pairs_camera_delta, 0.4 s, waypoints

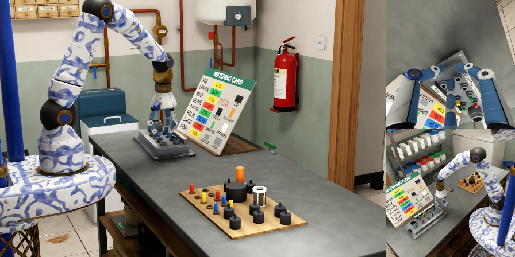R -101 13 2000, 1 96 26, -73 -17 66, 29, tips 0 -22 147, 19 11 146, -20 12 147. Base. Camera 620, -2 -97 -25

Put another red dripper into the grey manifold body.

position x=+40 y=+49 z=-141 rotation rx=-0.5 ry=+0.0 rz=+0.2 grip=-1 thumb thumb_x=+0 thumb_y=+0 thumb_z=+0 index index_x=-1 index_y=+0 index_z=+0 middle middle_x=+0 middle_y=+0 middle_z=+0 | base forward=+0 left=+0 turn_left=+0.0
